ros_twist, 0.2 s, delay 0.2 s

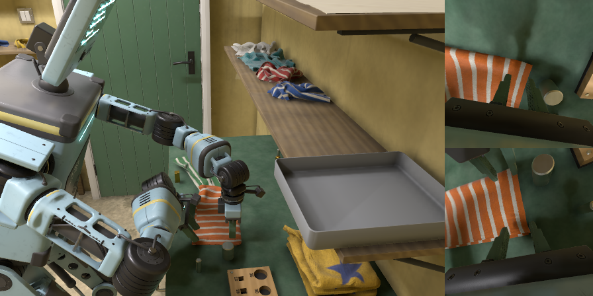R 433 -64 843, 47 5 -88, -10 -99 -10, 38. L 550 -69 845, 0 1 -100, -11 -99 -1, 29. Base. Camera 427 -932 1600, 9 88 -47, 99 -11 0

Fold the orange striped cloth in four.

right_twist: {linear: {x: 0.009, y: 0.000, z: -0.022}, angular: {x: 0.00, y: 0.00, z: 0.00}}
right_gripper: {position: 0.038}
left_twist: {linear: {x: 0.018, y: -0.013, z: -0.037}, angular: {x: 0.04, y: 0.00, z: 0.00}}
left_gripper: {position: 0.036}
cmd_vel: {linear: {x: 0.000, y: 0.000}, angular: {z: 0.00}}
